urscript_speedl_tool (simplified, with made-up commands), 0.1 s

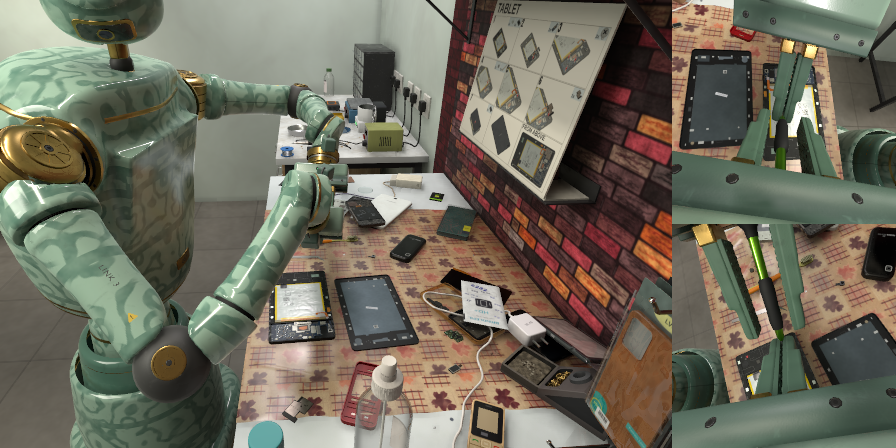R -33 427 716, 5 74 67, 100 1 -9, 1. L -32 405 743, -6 70 -71, -100 1 9, 30. Base. Camera 553, 1 48 88, 100 -1 0

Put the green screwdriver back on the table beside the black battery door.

right: speedl(in_tool([0.000, 0.000, 0.000, 0.00, 0.00, 0.00]), a=5)
right: rq_move(255)
left: speedl(in_tool([0.000, 0.000, 0.000, 0.00, 0.00, 0.00]), a=5)
left: rq_move(185)
set_base([0.000, 0.000, 0.00])
